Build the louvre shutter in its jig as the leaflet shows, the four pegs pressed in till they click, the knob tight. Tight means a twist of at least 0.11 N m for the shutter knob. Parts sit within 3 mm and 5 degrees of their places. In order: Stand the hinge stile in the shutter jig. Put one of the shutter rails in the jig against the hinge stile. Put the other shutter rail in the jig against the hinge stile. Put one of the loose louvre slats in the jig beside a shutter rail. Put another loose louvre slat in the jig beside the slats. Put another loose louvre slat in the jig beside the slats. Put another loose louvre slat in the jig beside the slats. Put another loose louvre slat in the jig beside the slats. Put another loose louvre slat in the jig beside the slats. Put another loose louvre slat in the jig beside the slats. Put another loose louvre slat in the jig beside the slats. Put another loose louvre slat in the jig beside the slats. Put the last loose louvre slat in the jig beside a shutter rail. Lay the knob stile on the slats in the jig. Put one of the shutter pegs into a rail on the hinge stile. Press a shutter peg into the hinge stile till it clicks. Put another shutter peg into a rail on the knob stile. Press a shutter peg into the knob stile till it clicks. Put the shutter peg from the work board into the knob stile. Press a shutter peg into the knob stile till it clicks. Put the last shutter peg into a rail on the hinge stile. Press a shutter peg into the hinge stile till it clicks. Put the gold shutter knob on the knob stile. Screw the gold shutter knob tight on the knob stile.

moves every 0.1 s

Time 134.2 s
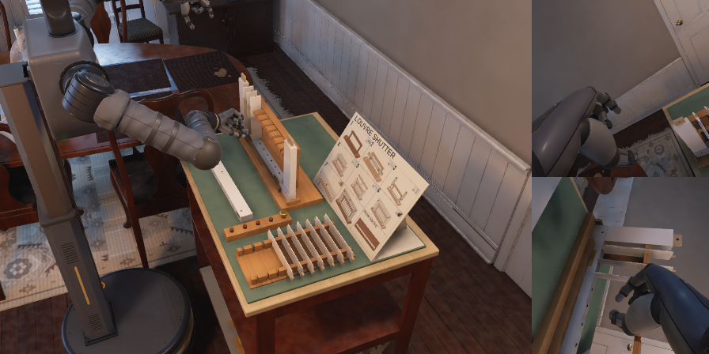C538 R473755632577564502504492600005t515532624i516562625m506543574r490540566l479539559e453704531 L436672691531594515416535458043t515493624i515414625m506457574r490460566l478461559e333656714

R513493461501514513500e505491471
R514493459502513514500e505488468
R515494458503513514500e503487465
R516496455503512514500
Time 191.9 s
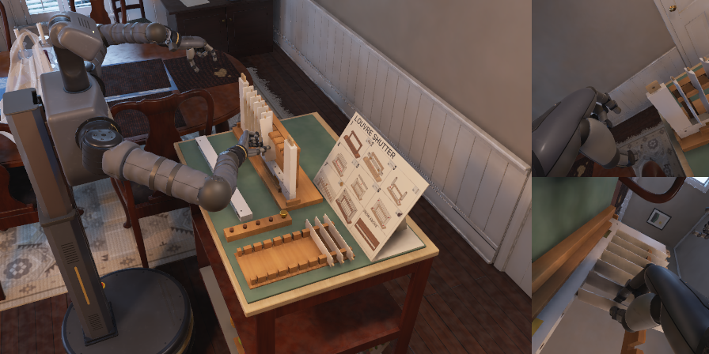C538 R493758619586527543456498590000t517538624i518554625m507545562r490543556l478541551e461715502 L436714691531594515416535458043t515493624i515414625m506457574r490460566l478461559e333697714

R506500502497500508500
R504501502498500506500
hold
hold
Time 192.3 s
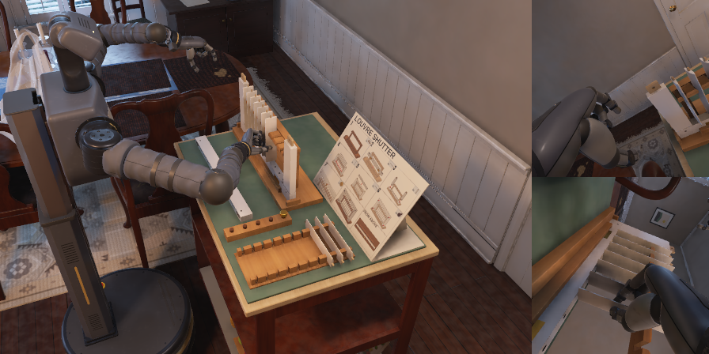C538 R495759619584534543456497590000t516538624i518554625m507545562r490543556l478541551e463710504 L436714691531594515416535458043t515493624i515414625m506457574r490460566l478461559e333697714

hold
hold
Rt500507498i500493498
Rt500501500i500500501
Rt500498500i500501500
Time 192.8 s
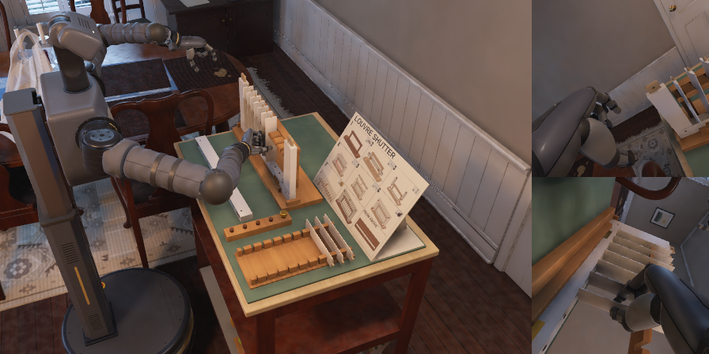C538 R495759619584534543456497590000t516537624i517556626m507545562r490543556l478541551e463710504 L436714691531594515416535458043t515493624i515414625m506457574r490460566l478461559e333697714

Rt500497500i500502499
Rt500496500i500503499
Ri500504500
Ri499504500m500500502r500499502l500499502
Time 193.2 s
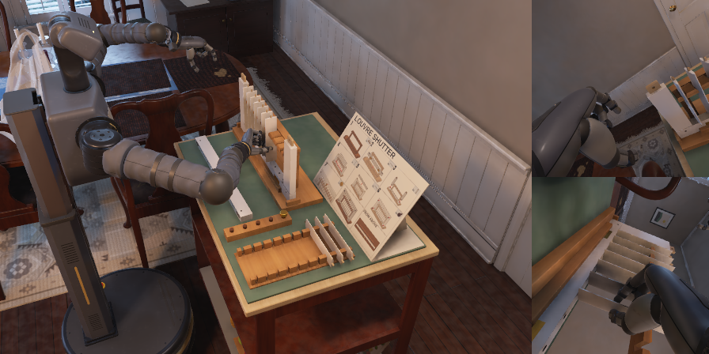C538 R495759619584534543456497590004t516533624i517559626m507545562r490543556l478541551e463710504 L436714691531594515416535457043t515493624i515414625m506457574r490460566l478461559e333697714

Ri499503500m500498507r500499504
Rm500498507l500498505
Rt499499500i499501500m500500505r500499506l500499503
R498500499m499501504
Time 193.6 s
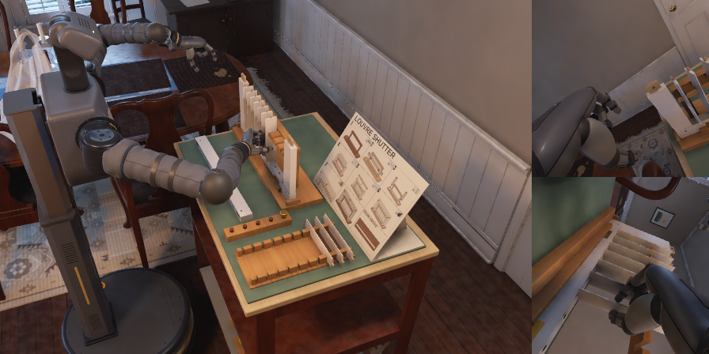C538 R495759619584534543456497590005t516532624i516561625m507543569r490541561l478539556e463710504 L436714691531594515416535457043t515493624i515414625m506457574r490460566l478461559e333697714

R494499497r500499505l501500502
R488498495r500500502e500492497
R480498493m500500502r500500502e499493494
R480499493499503503500l500500502e500493498
